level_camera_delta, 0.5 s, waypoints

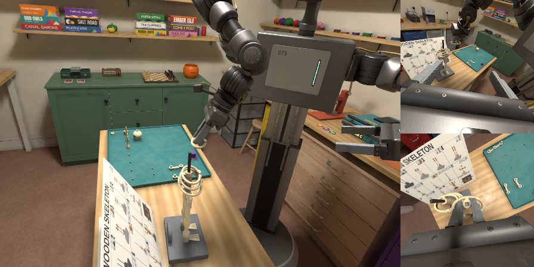R 20 361 678, -47 88 -3, -6 0 100, 19. L 384 259 539, -80 28 54, 56 0 83, 110. Base. Camera 726, 3 45 89, 100 -8 0

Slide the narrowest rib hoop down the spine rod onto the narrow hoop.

R507472442500481500491 L500500500 B500500500
